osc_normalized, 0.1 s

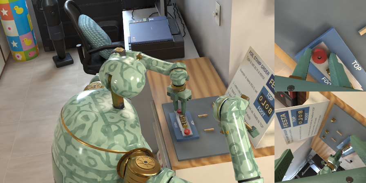R 504 -161 322, 53 53 -66, -68 -21 -71, 110. L 509 298 56, 1 -1 -100, 41 -91 1, 33. Camera -98 -987 1096, 25 80 -54, 93 -36 -10

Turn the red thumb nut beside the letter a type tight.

[0.000, 0.000, 0.000, 0.000, 0.000, 0.000, -1.00, -0.001, 0.001, 0.003, -0.003, 0.007, 0.313, 0.40]
